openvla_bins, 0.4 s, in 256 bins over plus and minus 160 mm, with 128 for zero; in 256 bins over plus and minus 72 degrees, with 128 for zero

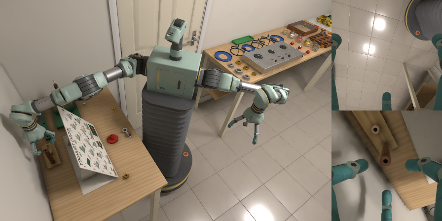R -615 173 1039, -7 67 73, 89 38 -26, 64, tips 0 -40 142, 35 20 142, -35 20 142. L 414 97 1080, -8 68 73, -97 -22 10, 142, tips 0 82 147, 71 -41 147, -71 -41 147. Base. Camera 1113, 7 -68 -73

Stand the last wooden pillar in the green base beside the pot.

128 128 129 128 128 128 114 128 128 128 128 128 128 128 128 128 128 128 128 128 128 128 255 128 128 128 128 128 128 128 128 128 128 128 128
